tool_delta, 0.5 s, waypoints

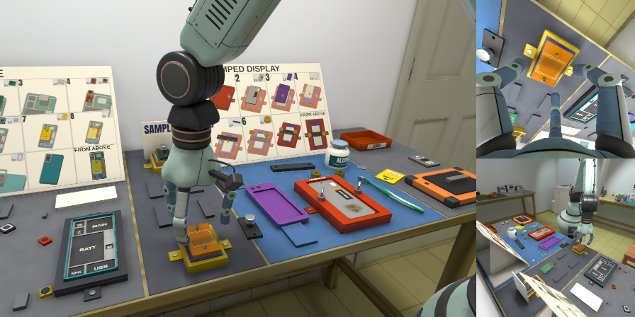R -67 331 459, -1 100 0, -94 -1 -34, 75, tips 0 -59 147, 34 20 148, -33 18 148. Camera 393, 2 41 91, 100 -4 0

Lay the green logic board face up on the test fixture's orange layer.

R435483482500500582497t500503499i498499499m500500500
